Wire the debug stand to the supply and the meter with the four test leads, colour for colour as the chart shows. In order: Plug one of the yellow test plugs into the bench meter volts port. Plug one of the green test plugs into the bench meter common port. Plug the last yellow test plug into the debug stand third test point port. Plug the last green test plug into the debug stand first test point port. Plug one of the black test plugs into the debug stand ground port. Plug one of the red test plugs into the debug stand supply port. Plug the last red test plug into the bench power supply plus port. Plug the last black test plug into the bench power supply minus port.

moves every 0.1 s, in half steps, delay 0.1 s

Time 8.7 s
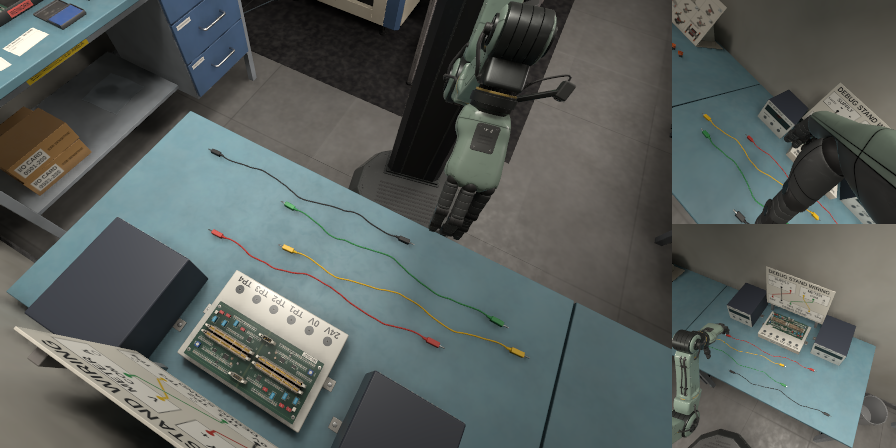C564 R561634331500600500471500404115t519487648i527625649m505626650r484626645e583642414

hold
B501500498
B502500491
B504500482
B506500474
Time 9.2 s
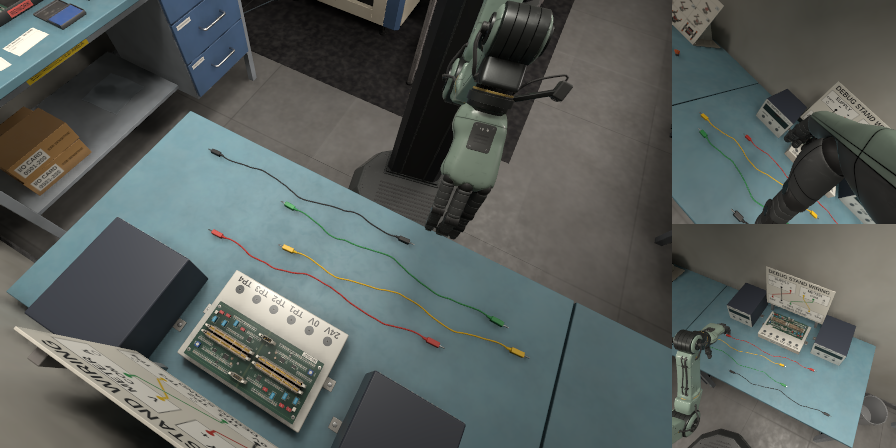C564 R557633332500600500469500405115t519487648i527625649m505626650r484626645e581642414

R496500500 B508500466
B510500458
B511499452
B512499446
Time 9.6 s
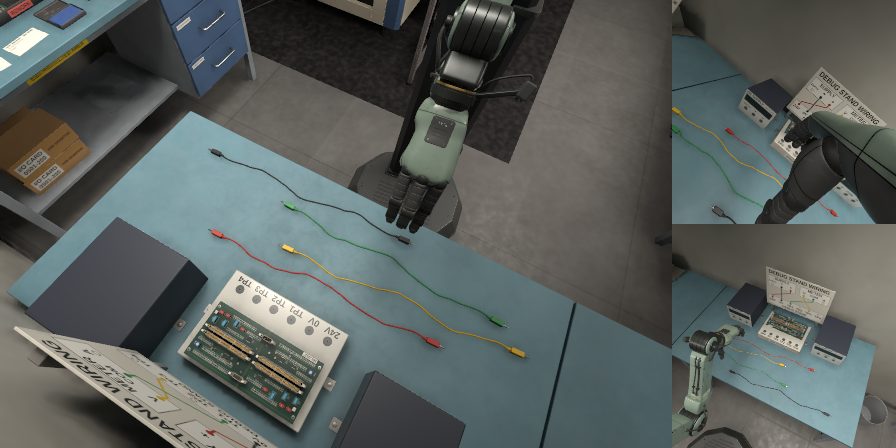C564 R538633334500600500457500410115t519487648i527625649m505626650r484626645e572642413

B513499443
B515499440
R498500500 B515499437
B515499435
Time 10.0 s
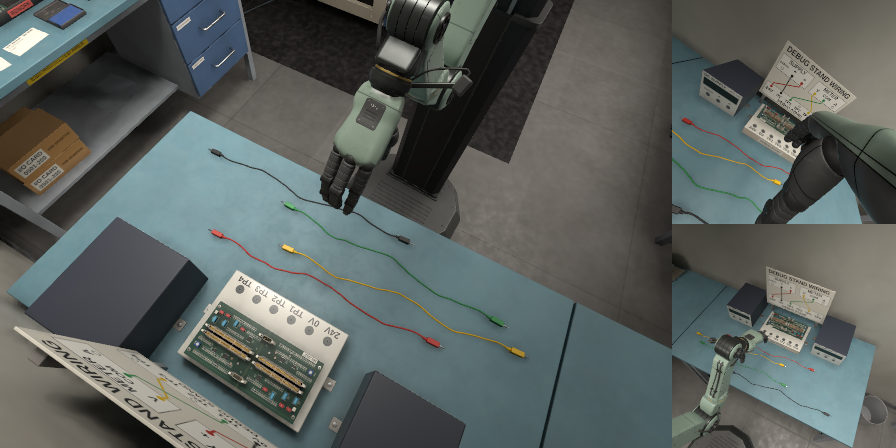C564 R511633343500600500441500419115t519487648i527625649m505626650r484626645e559642414

B515499435
B515499437
B515499439
B514499443
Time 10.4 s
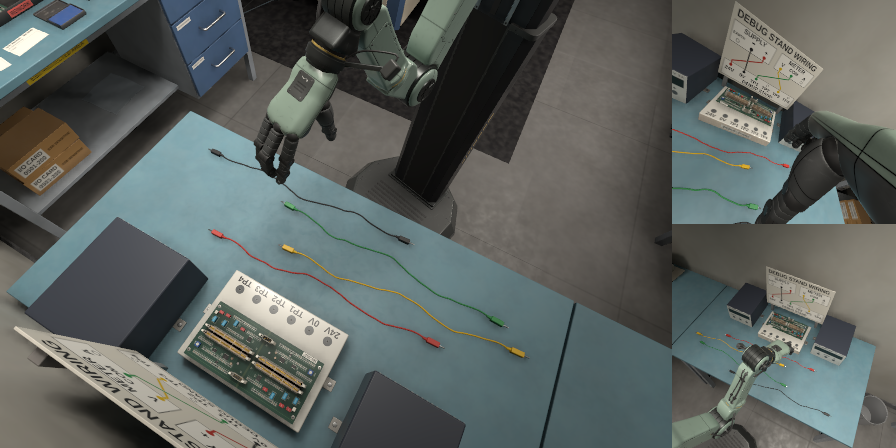C564 R487633356500600500428500430115t519487648i527625649m505626650r484626645e548642416

B512499447
R502500500 B511499453
B510499459
B508500467
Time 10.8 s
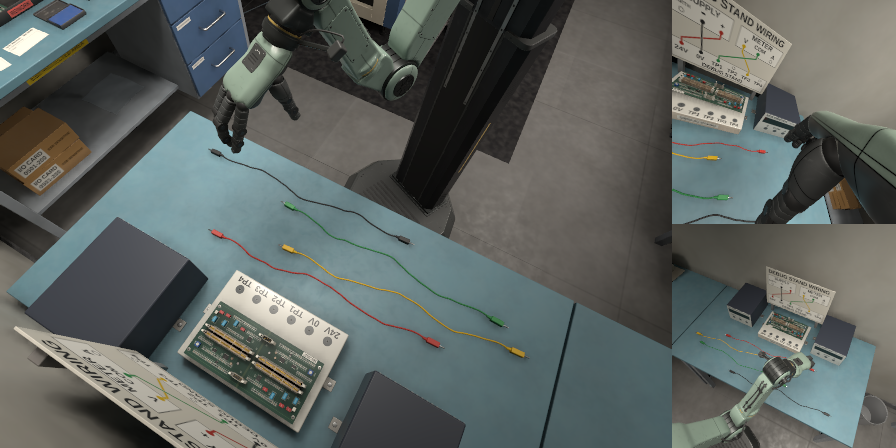C564 R466634372500600500417500444115t519487648i527625649m505626650r484626645e535642422

B506500475
R502500498 B504500483
R504500498 B502500491
hold
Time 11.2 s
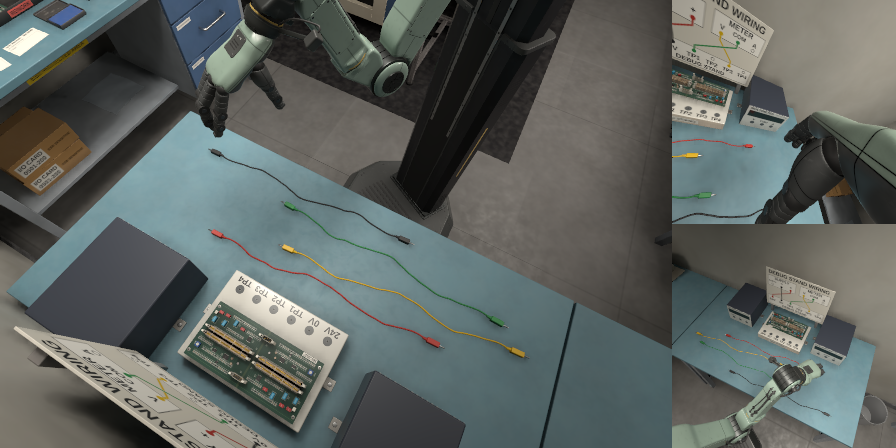C564 R460634377500600500414500448115t519487648i527625649m505626650r484626645e532642423

hold
hold
hold
hold
R500504500
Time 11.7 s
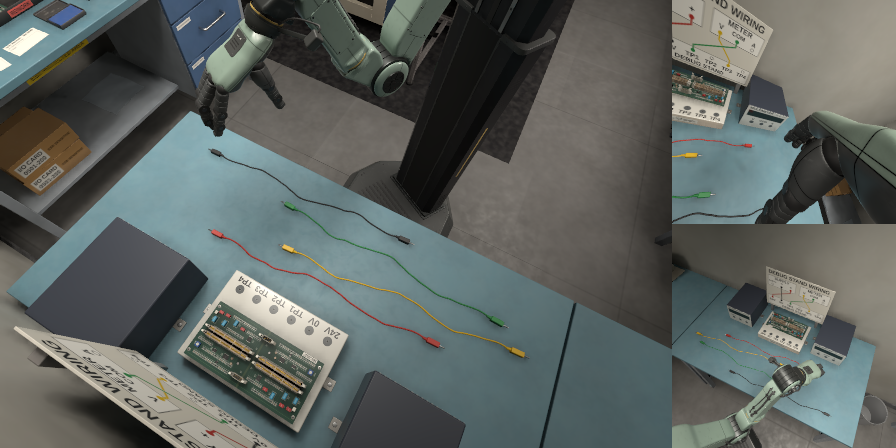C564 R460634377500600500414500448115t519487648i527625649m505626650r484626645e532642424

R500514500e500514500
R500526500e498528500
R500538500e500538500
R500548500e506542503
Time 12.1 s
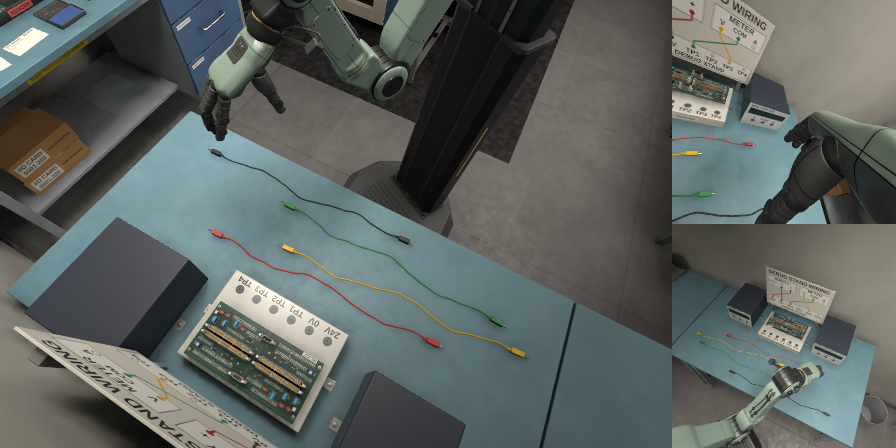C564 R460639377500600500414500448115t519487648i527625649m505626650r484626645e533647424

R500548500e506544503
R500542500e500540500
R500540500e500540500
R500538500e500540500
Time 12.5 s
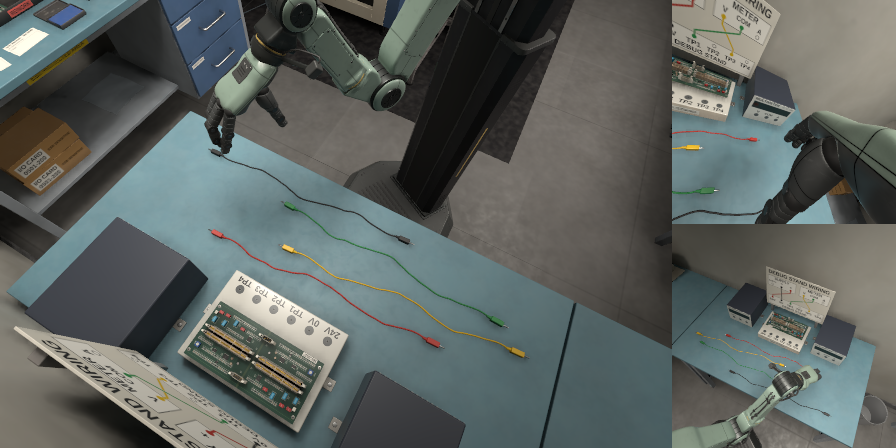C564 R461648377500600500414500448115t519487648i527625649m505626650r484626645e533655424

R500538500e498540500
R500540500e500542500
R500540500e500540500
R500540500e500540500
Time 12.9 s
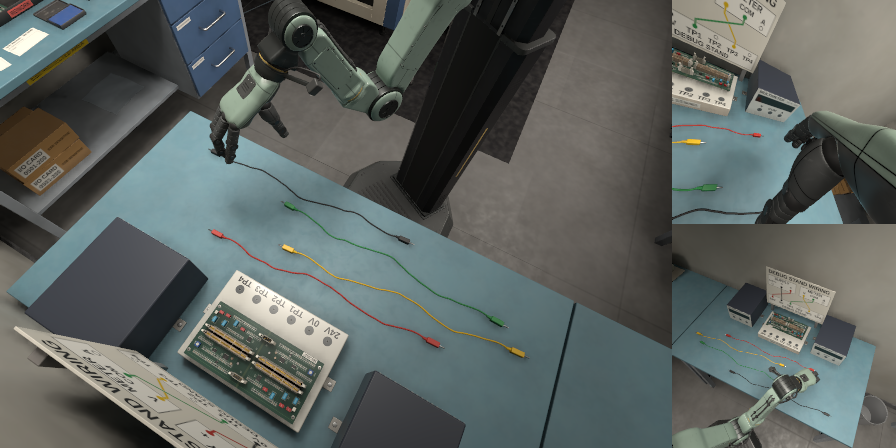C564 R461659377500600500414500448115t519487648i527625649m505626650r484626645e533666424

R500538500e498540500
R500538500e498540500
R500536500e498540498
R500530500e494536497
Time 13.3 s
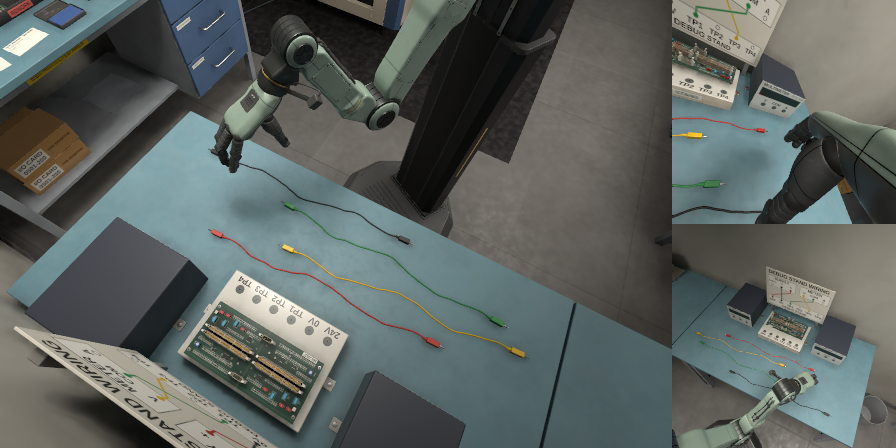C564 R460667377500600500414500448115t519487648i527625649m505626650r484626645e533675424

R500518500e494524497
hold
hold
hold
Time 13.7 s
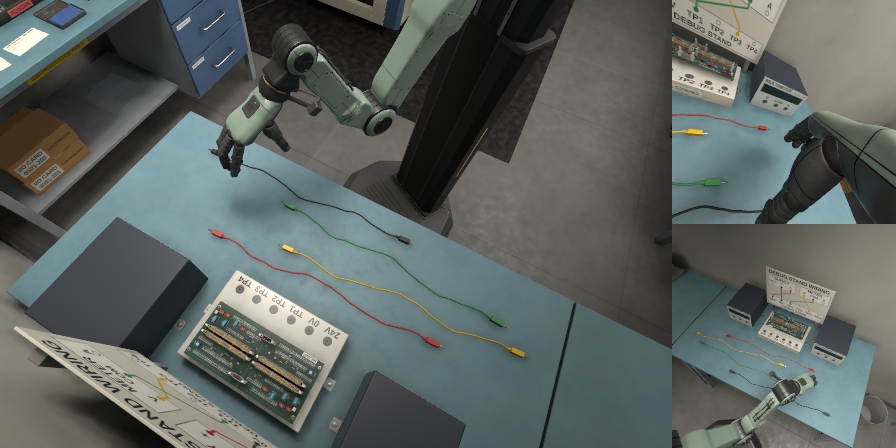C564 R460669377500600500414500448115t519487648i527625649m505626650r484626645e532678424

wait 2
Rm500499500
Ri498500500m500486501r500492501
Ri495500500m500449484r500462497
Ri493500499m502432456r502428468
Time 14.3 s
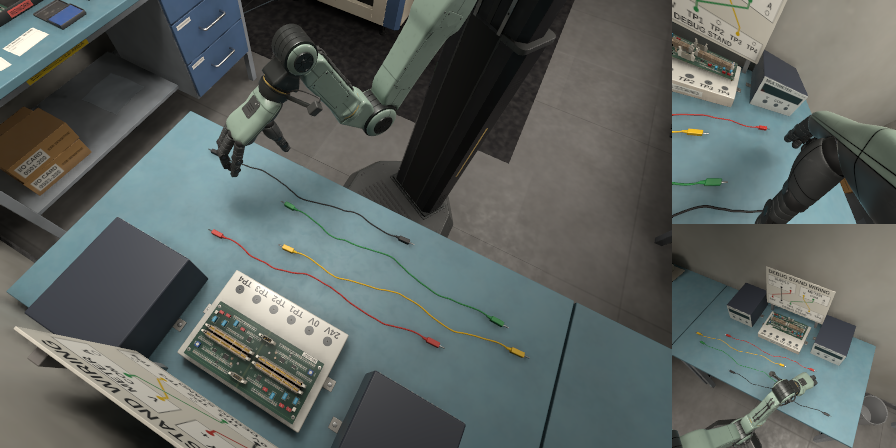C564 R460669377500600500414500448115t519487648i527625649m505622650r484624646e532678424

Rm503448447r502437444
Rm502479462r504466441
Rm501495484
Rm500499492
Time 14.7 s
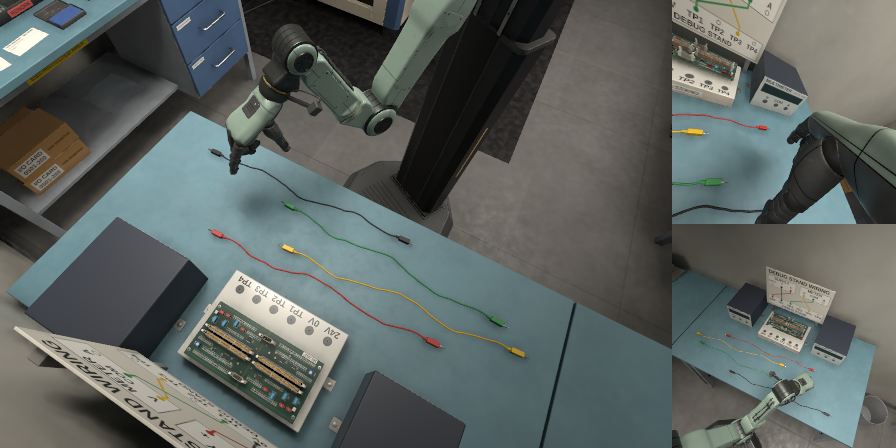C564 R460669377500600500414500449083t519487647i520625648m508553598r486549593e532678424

Rm500500494r500500497
Rm500500496
Rr500500499
hold
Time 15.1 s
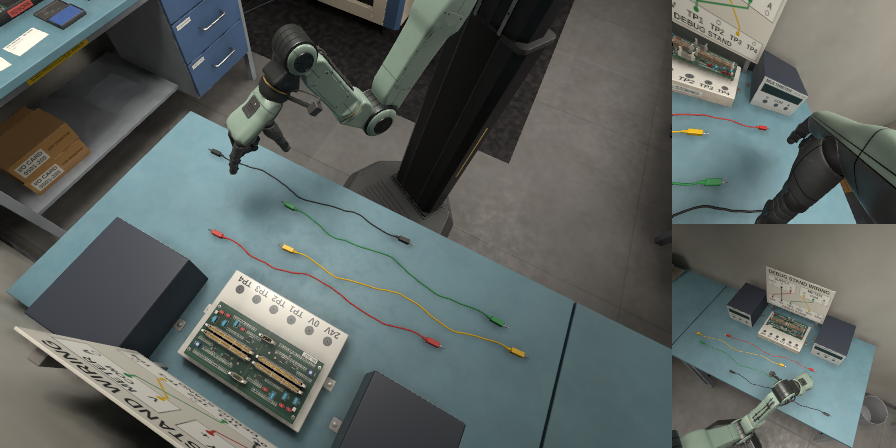C564 R460669377500600500414500448083t520487647i520625648m508552589r487548580e532678424

R502500498502498502500t500503501i500491502
R507502491504496506500t500506501i500487502
R512506479509492511500t500509501i500486501
R521510466515488517500t500510500i500488500
R528512453518486521500t500510500i500489500
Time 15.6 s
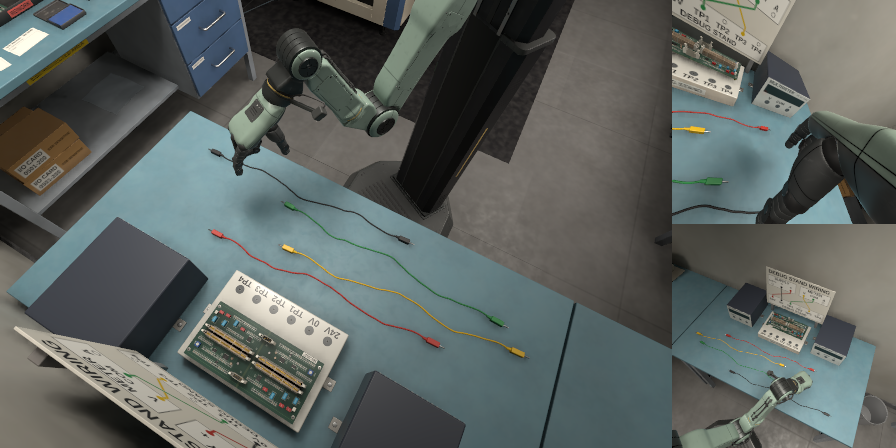C564 R462670374494600505417498444067t520495649i520610650m508552589r487548580e536679422

R534516445520484522500t500511500i500489500
R537518443520482522500t500511500i500489500
R537518441520482522500t500511500i500490500
R537520441520484522500t500511500i500490500
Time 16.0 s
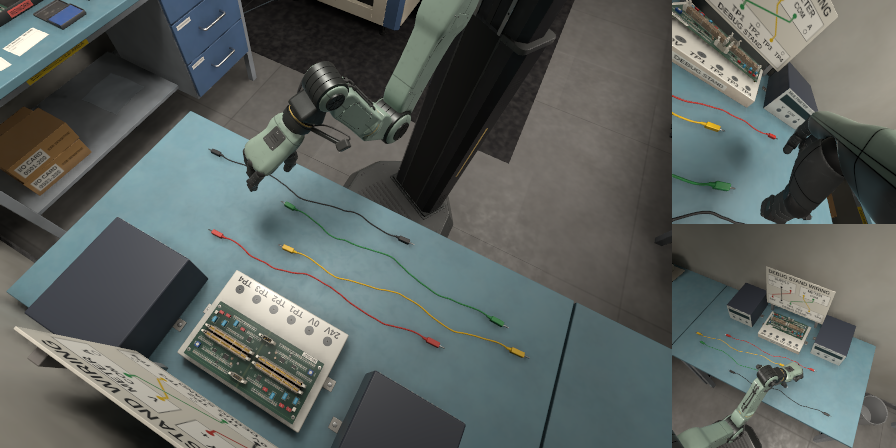C564 R469674363476595518425494434047t520508649i520596650m508552589r487548580e546681418

R537520443518484523500t500511500i500489500
R535522443518482521500t500511500i500489500
R535524443518482521500t500510500i500490500
R535526443520482522500t500510500i500495500
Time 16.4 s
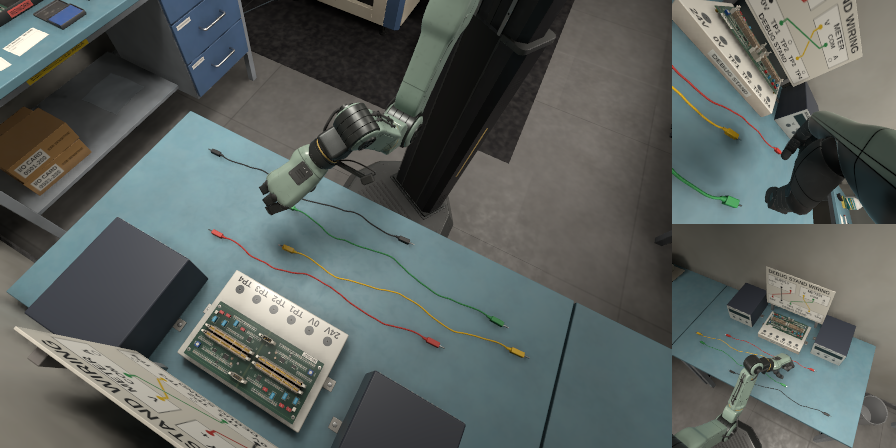C564 R476678350457586528436493424027t520522649i520583650m508552589r487548580e554682417

R534528445520484522500t500510500i500497500
R532530445518484523500t500504499i501493499r500500499
R530534447518482523500t500499500i500499500r499500500
R528538452518482521500t500501500r500500501
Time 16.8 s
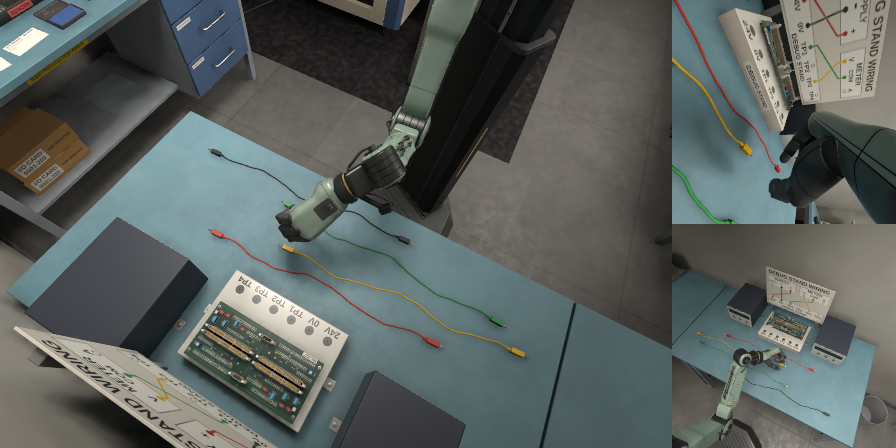C564 R483683338439572534447495416014t520531648i521576650m508552589r487548579e559683416

R523542458518482521500t500504499i500498499r500500501
R515542469516484519500t501515497i502487496m500500497r500500497
R506538481511488513500t500501500i500501500m500500501r500500499
R499530492507494507500t500502500i500499500m500501500
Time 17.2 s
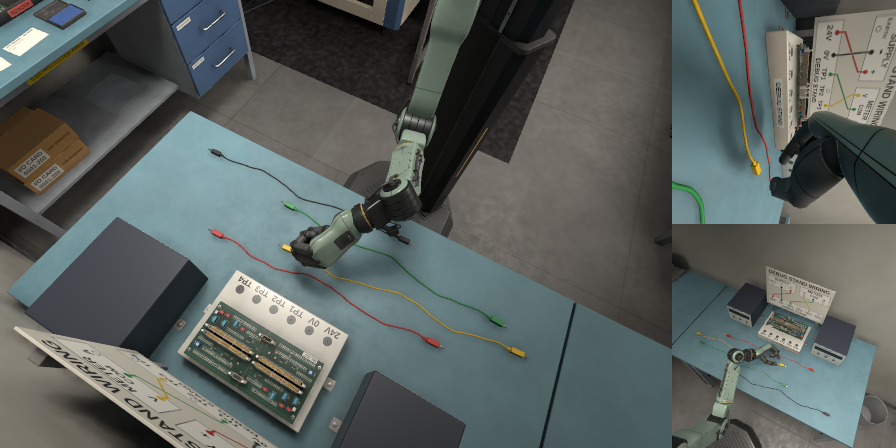C564 R486692330426557534458499409004t520539647i522570648m508552588r486548578e562683417

R498520498t499494502i498509503m500500502r500500502
R498510500500498502500i499505501
R500504502
R500502502
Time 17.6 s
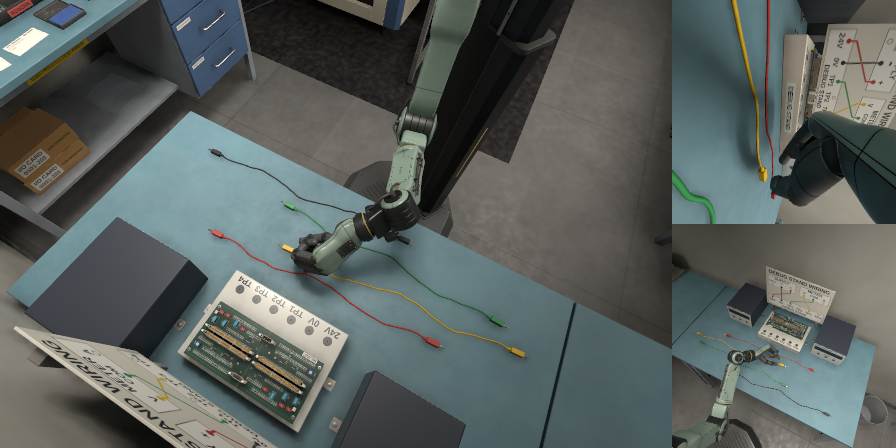C564 R486696329423554534460500409013t519534649i520578650m508552590r486548580e563684418

hold
Rt500503500
Rt501507499i501496499m500500499r500500499
Rt500502500i500499500m500501500r500500499
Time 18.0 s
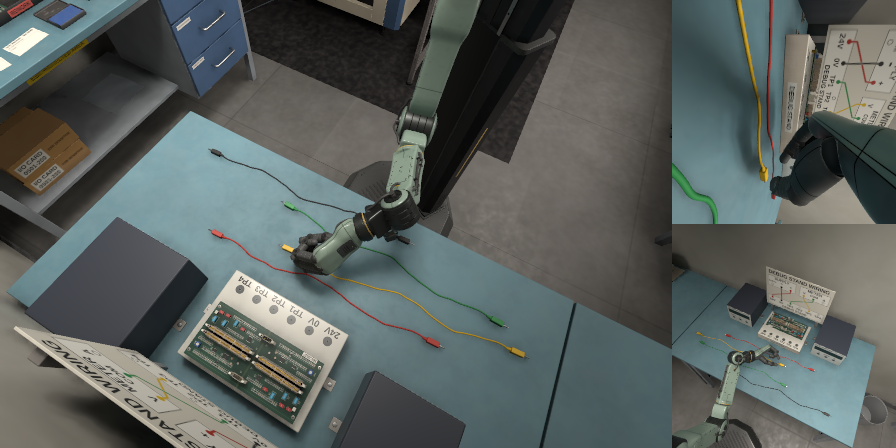C564 R486696329423554534460500408010t519536649i521578650m508552590r486548580e563684418

Rt500502500i500499500m500500499
Rt500498500m500500501r500500501
Rr500500501
hold
R496502500
R490508503
R485514507
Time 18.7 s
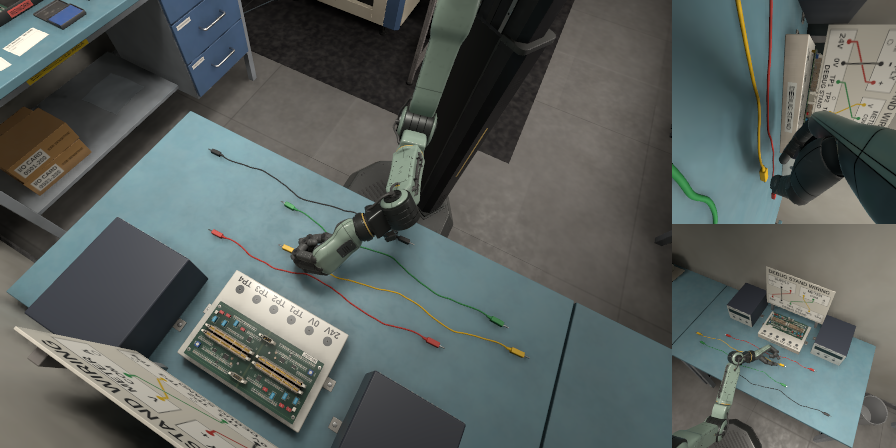C564 R486696329423554534460500408010t520536648i521577650m508552590r486548580e563684418

R477522512500502498500
R477526510
R483526507
R489522507
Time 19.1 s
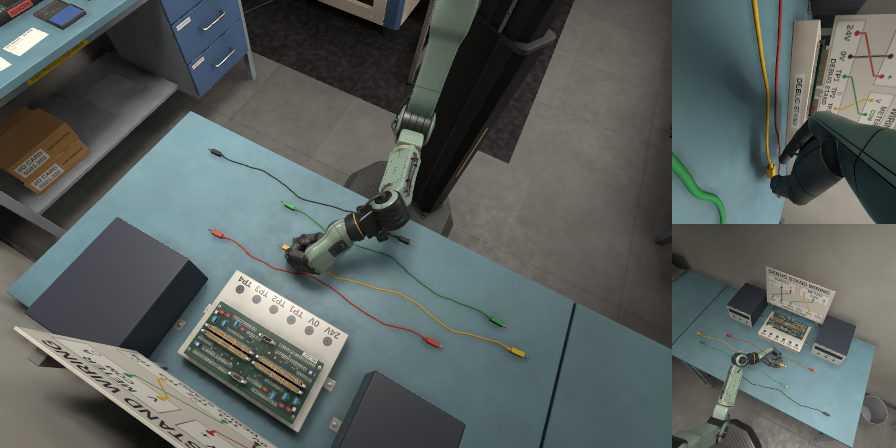C564 R481701331424555535459500409010t520536648i521577650m508552590r486548580e562684420

R494512502
R498508502
hold
Rt500502500i500499500m500500499
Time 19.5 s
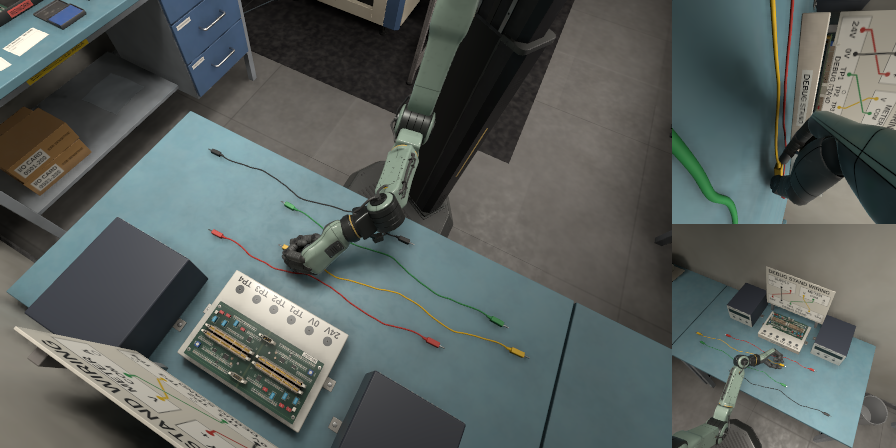C564 R480703332424555534459500409010t520536648i521577650m508552590r486548580e562684420

R498506500t501506499i501495499m500500497r500500498
Rt501511497i501490497m500499496r500500496
Rt501511497i502489497m500500496
R500502502t501508498m500500496r500500496
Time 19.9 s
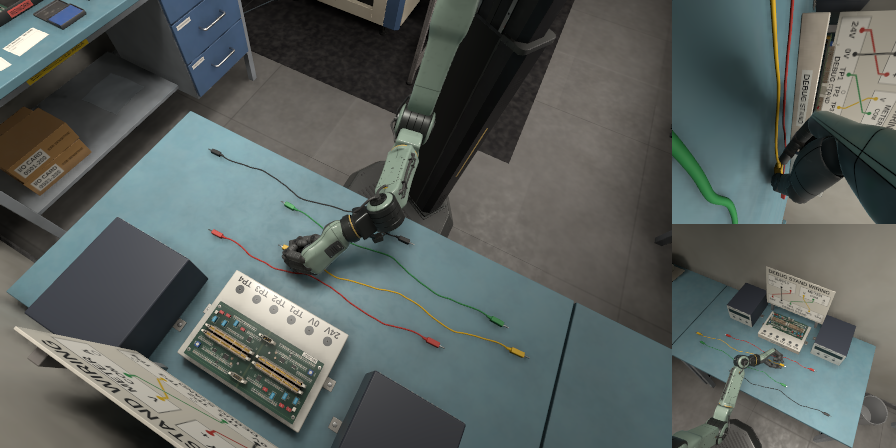C564 R479703332424555534459499409000t520543647i521573649m508552587r486548577e562684420

R500498502i501492498m500500496r500500497
R500488502m500500496r500500497
R500478502t500503499i500497499m500500496r500501497
R502470500t499500500i500500501m500500496r500501497
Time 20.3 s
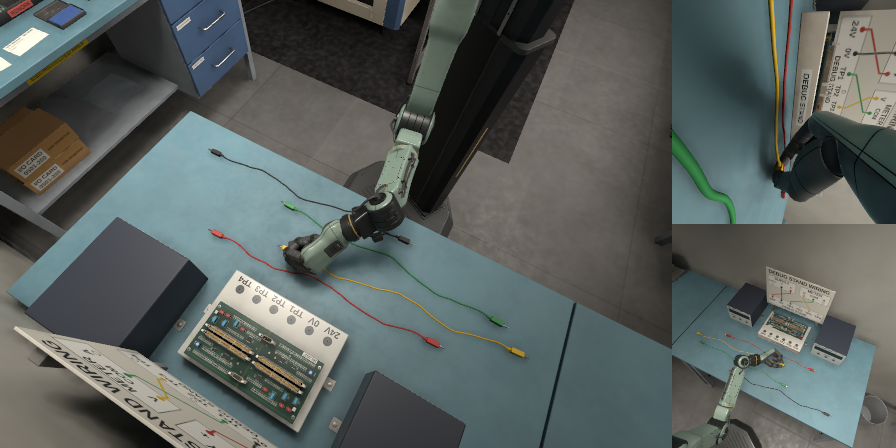C564 R479702332424555534459500409000t520543647i522571648m508552582r486548574e562684420

R500468500m500500497r500501497
R500474498t500501500m500501498r500501498
R500484500t500502500i500497499r500501499
R500492500t501503500
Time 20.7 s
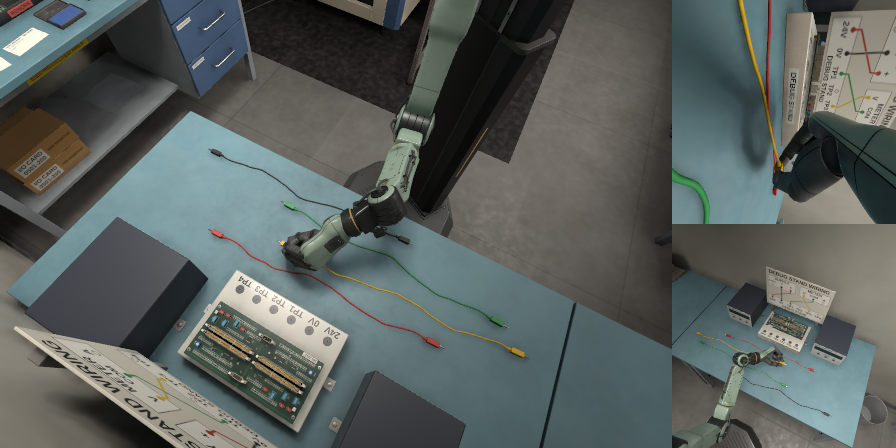C564 R479696332424555534459500409001t520543647i521572650m508553578r486550570e561684419

Rm500500501
hold
Ri500497499
hold
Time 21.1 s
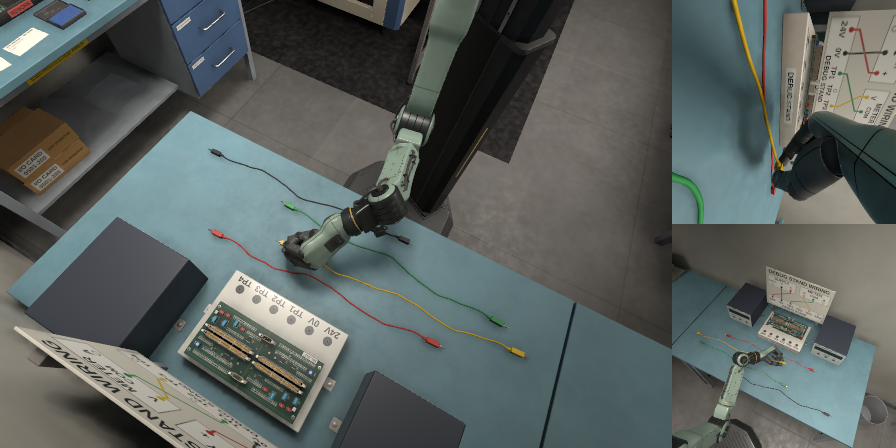C564 R479695332424555534459500409000t520543648i521572649m508553579r486550570e561684418

R496498500500498500500
R490494503500496500500t500503499
R480488506500486500500
R471482508500476500500
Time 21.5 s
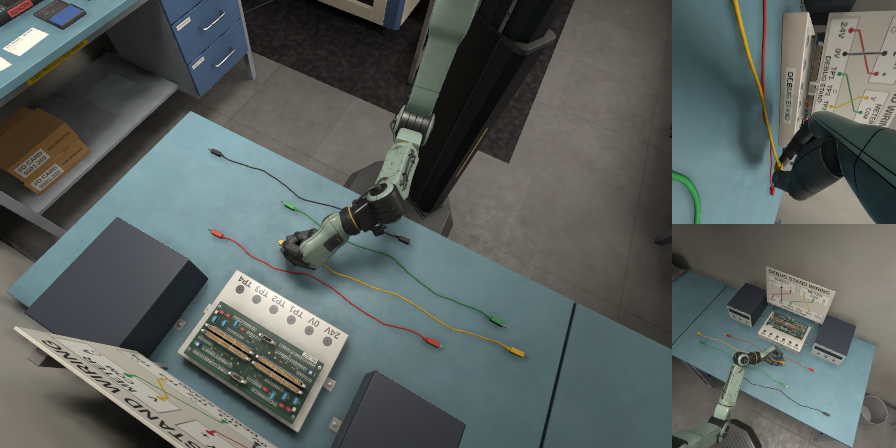C564 R478694332423555532462500408000t520543648i521571649m508553579r486550570e561684420

R463476511500468500500t501504499i501496499
R457474514500464500500t501506499i501494499m500500498r500501499
R453474514500464500500t501507498i501493498m500501498
R453476512498464500500t501508497i501491497m500501498r500501498
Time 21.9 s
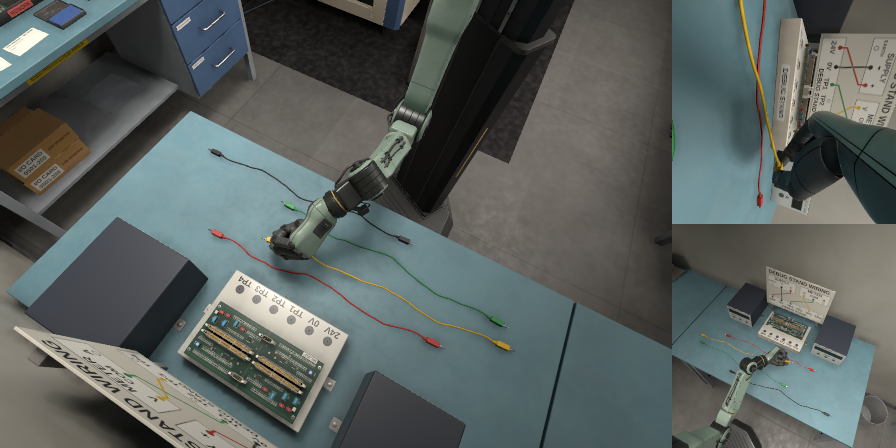C564 R469689333417555513486501401000t520544648i522571650m508553578r486551569e558685426

R455482512498464500500t501509497i501490497
R453484514500466500500m500500499
R453486512500466500500t501510497
R451490510500466500500
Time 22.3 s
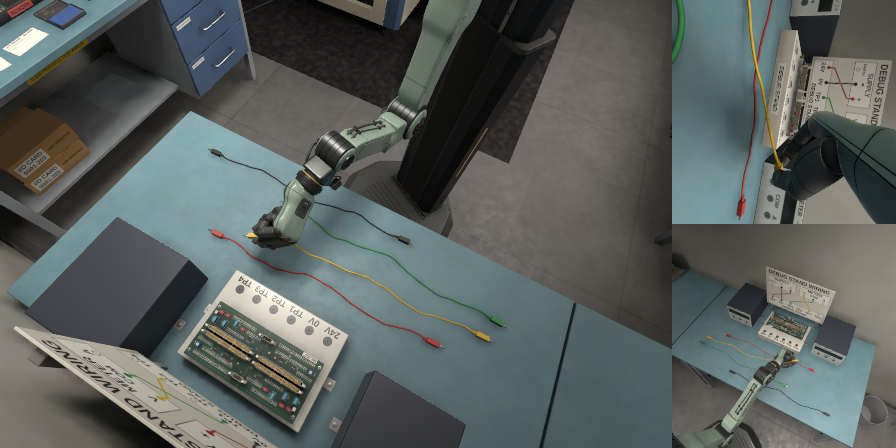C564 R459684335417555490512501401000t520544648i521571649m508554576r486552568e553684427

R449494512500466500500
R447498512500464498500
R447506512500462498500
R447514512500462500500
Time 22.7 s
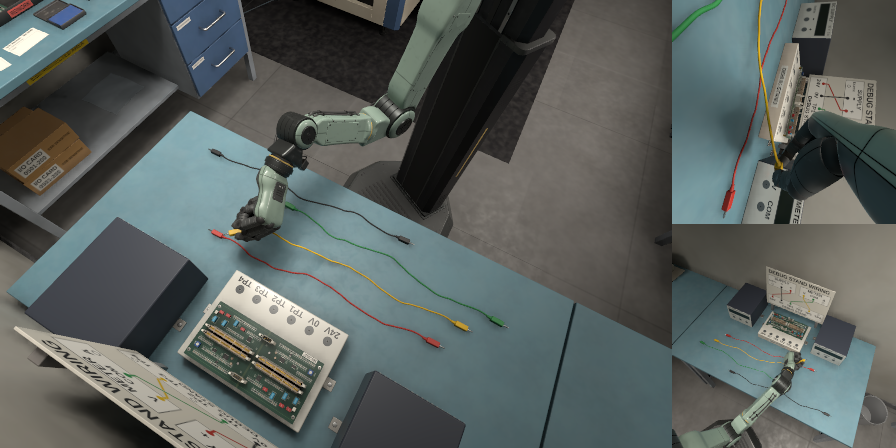C564 R449684337422555471535501406000t520544648i521571650m508554576r486552568e545682426

R447520510500462500500
R448524506500462498500
R450524502500464498500
R455522496502466500500
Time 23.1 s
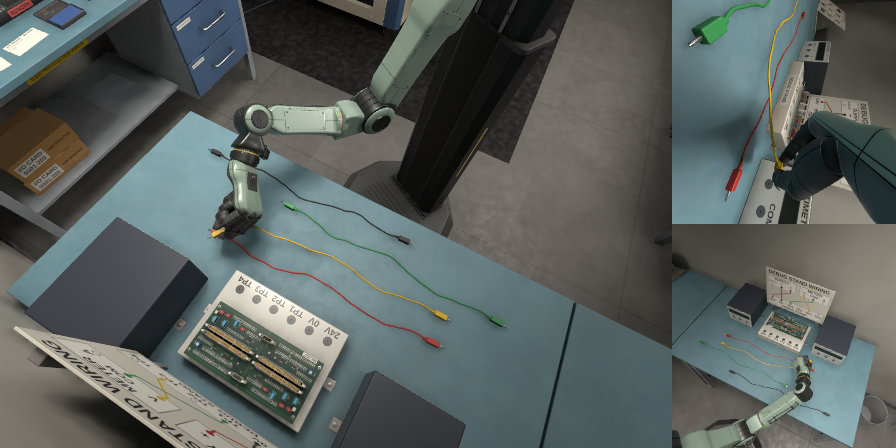C564 R437688338436555447564500423000t520544647i521571650m508554576r486552568e525674424

R459518491502468500500
R467514487500470500500
R472512482500472500500
R476512480502476500500
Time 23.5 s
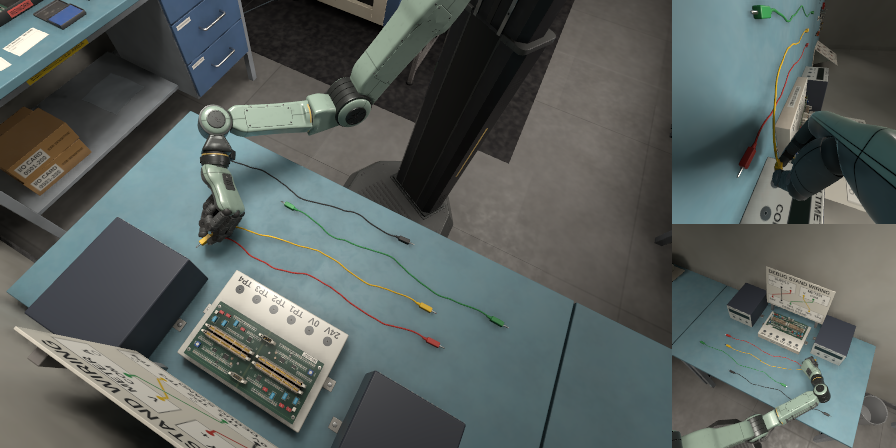C564 R430692335448555434579500438000t520544647i521571650m508554576r486552568e512666421

R480508480502482498500
R486506481502486498500
R493502487
R497502492
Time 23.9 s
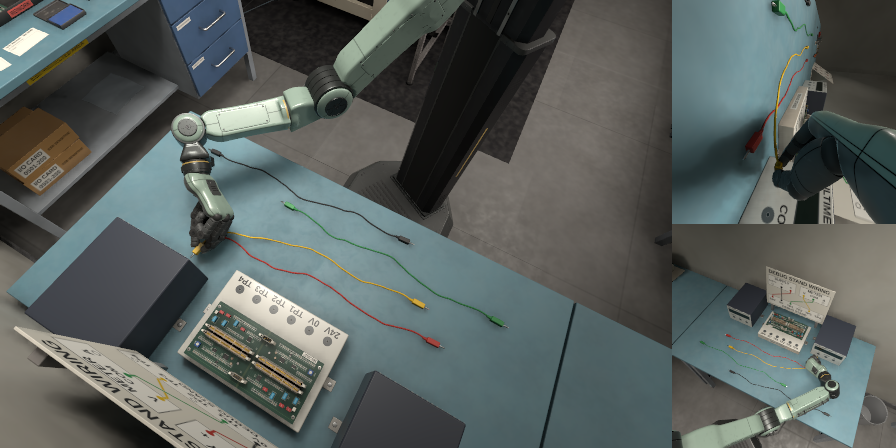C564 R425694330460555427588500452000t520544647i521571650m508554576r486552568e499653416

Rt500506498i501493498
Rt500502499i500497499
Rm500500501r500500501
Rm500500502r500499501
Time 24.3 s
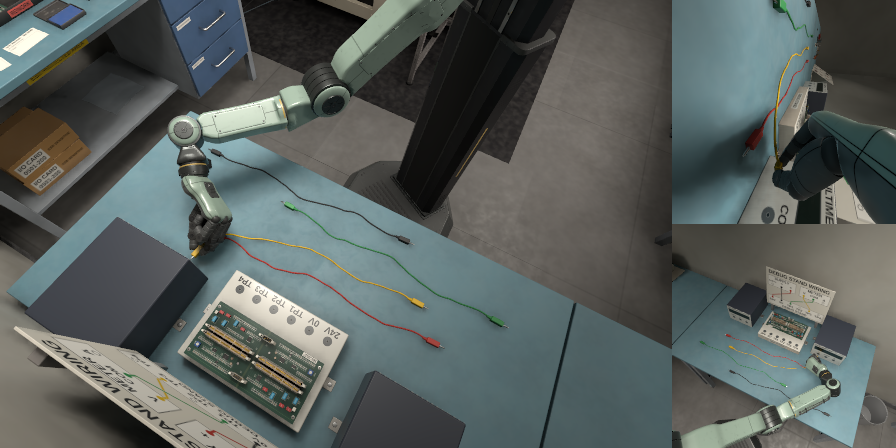C564 R425694330460556427588500452000t520543648i521571650m508554576r486552568e499653416

Rr500499502
R498498498500498500500
R496498496500496500500
R496498494
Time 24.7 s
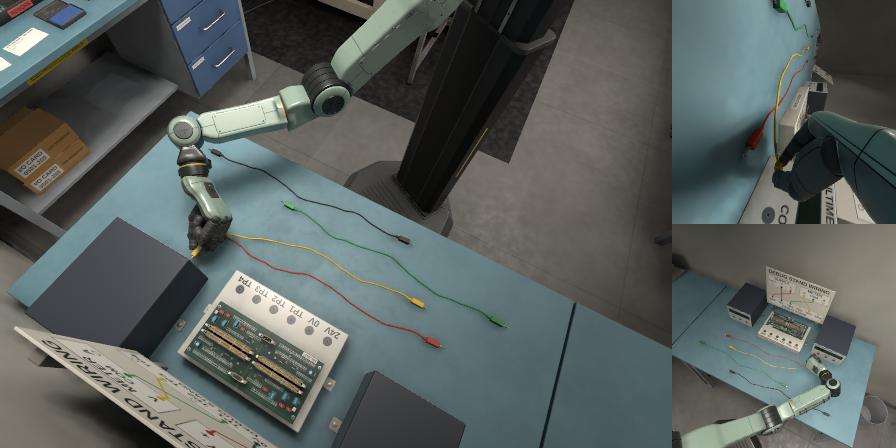C564 R425694329460556427588500453000t520543647i521571650m508554578r486551570e498651415

R495500492
R495500492
R495498492
R495498492
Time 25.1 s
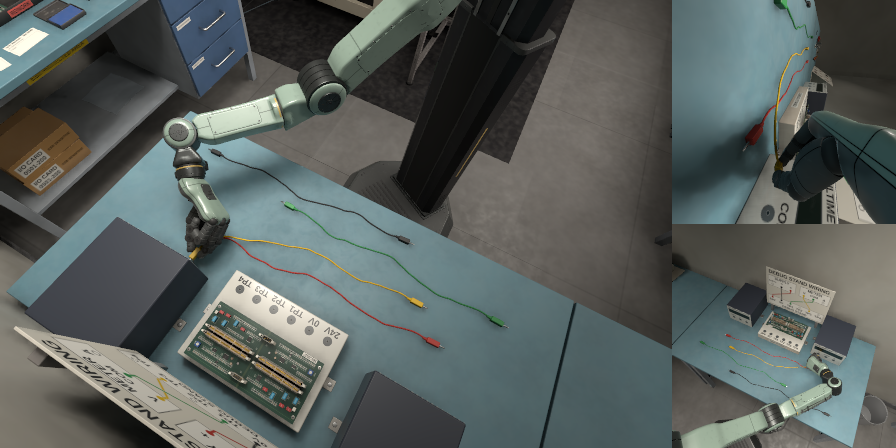C564 R424694328461556427588500453000t520543647i521571650m508554578r486551570e496649414

R496500494
Rt501505500i501495499m500499501
R498500496t500506499i501494498m500500499r500500499
Rt500507498i501492498
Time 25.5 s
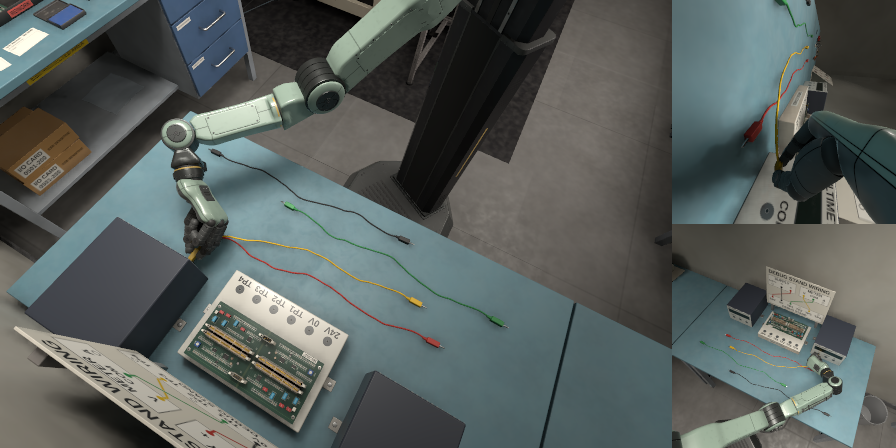C564 R423694327461556427588500453000t521544648i521571650m508554578r486551570e496648414

Rt500508497i501491497r500501498
Rt500509497i501490497m500500499
Rt501510497
Rm500500499
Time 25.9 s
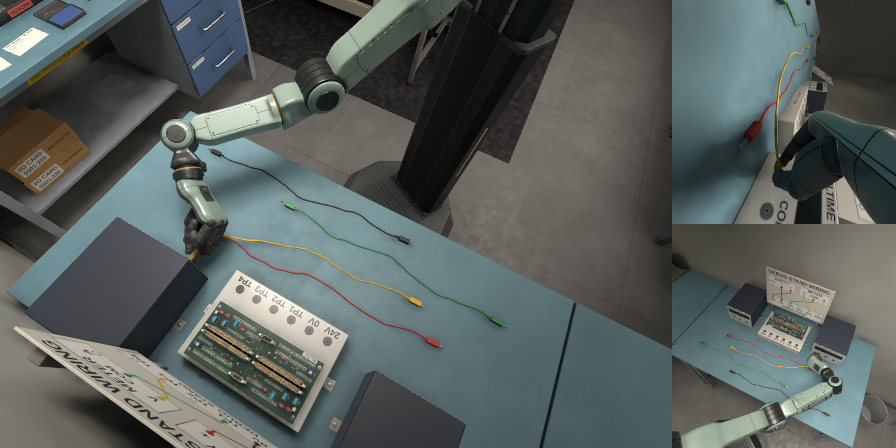C564 R423694327461556427588500453000t520544648i521570649m508554577r486552568e496648413

hold
hold
hold
hold
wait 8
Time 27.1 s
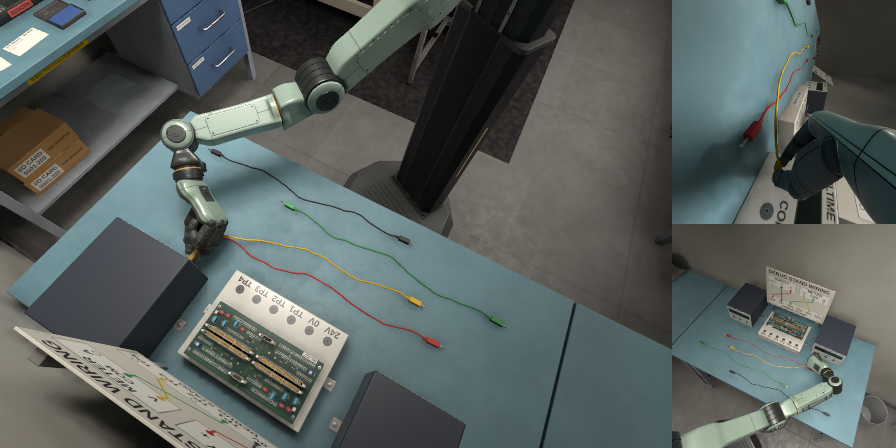C564 R423694327461556427588500453000t520544648i521570649m508554576r486552568e496648413

hold
hold
hold
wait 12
R498502496t503518494i503483494m500500501
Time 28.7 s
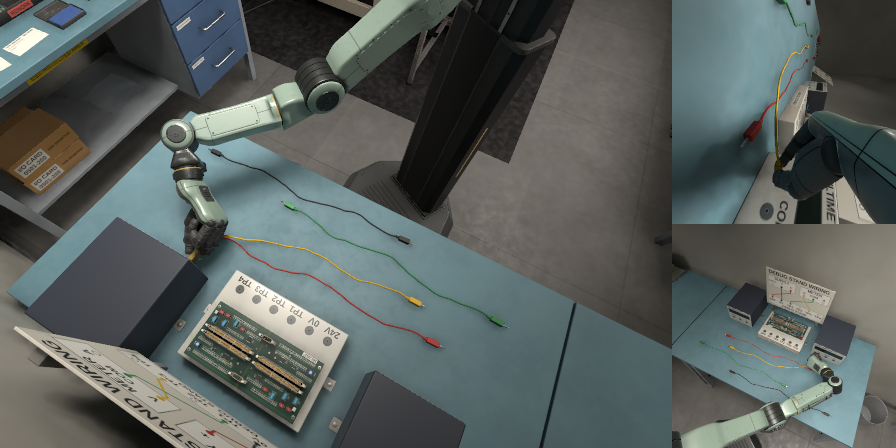C564 R423694327461556427588500453000t520544648i521570649m508554576r486552568e496648413

R496502494t504526489i504475489
R493500491t504527489i505474489
R491500487m500500499
R491500485
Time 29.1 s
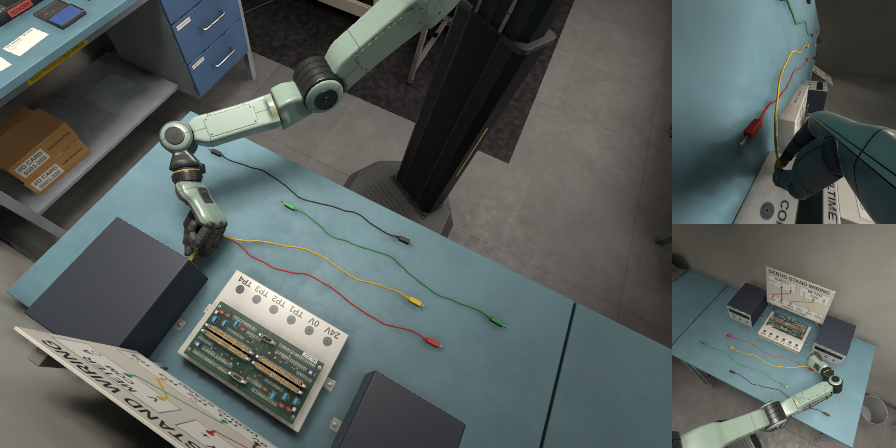C564 R423694325461556426589500453000t520545648i522570649m509554577r486552568e494645412

R488500481
R488500481
R491502487
R491502487500500502500
